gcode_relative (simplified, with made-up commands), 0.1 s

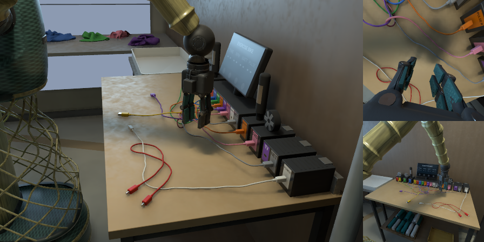R 737 -523 109, 0 -1 -100, 70 -71 1, 44. Base. Camera 564 -1401 523, 13 89 -43, 99 -13 2

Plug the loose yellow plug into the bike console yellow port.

G91 G1 X-22.2 Y12.3 Z0.4 A0.2 B0.0 C9.1 S51.8
